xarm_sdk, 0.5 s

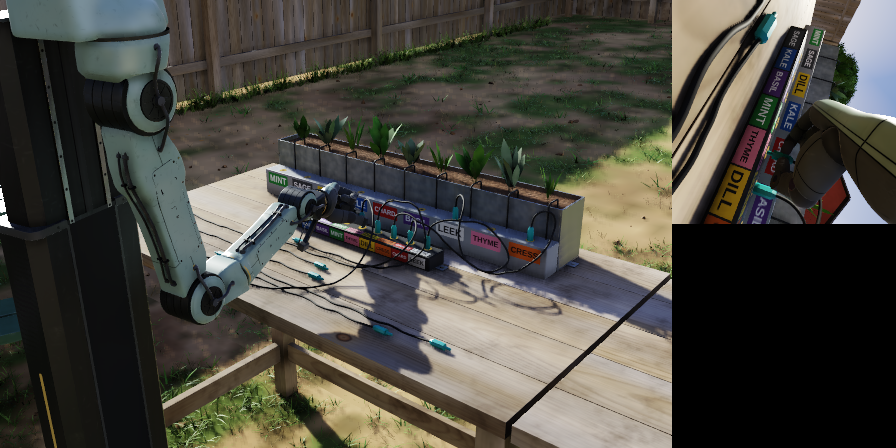R 151 650 64, 60 69 -41, -74 67 3, 1, tips 23 40 129, 25 65 131, 8 54 75, -14 52 67. Base. Camera 981 -863 760, -48 79 -38, 86 51 -3
arm.set_servo_cartesian([151.4, 650.5, 63.7, 175.5, 65.9, -136.1])
arm.set_gripper_position(5)
arm.move_thumb(23.4, 40.1, 128.6)
arm.move_index(24.7, 65.3, 131.2)
arm.move_middle(8.3, 54.2, 75.2)
arm.move_ring(-13.6, 51.7, 66.9)
base.move(0.0, 0.0, 0.0)

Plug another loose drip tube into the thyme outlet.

arm.set_servo_cartesian([150.8, 650.5, 30.0, 176.1, 65.4, -135.6])
arm.set_gripper_position(0)
arm.move_thumb(26.0, 65.5, 113.4)
arm.move_index(30.9, 41.8, 113.6)
arm.move_middle(8.3, 54.2, 75.3)
arm.move_ring(-13.6, 51.6, 67.0)
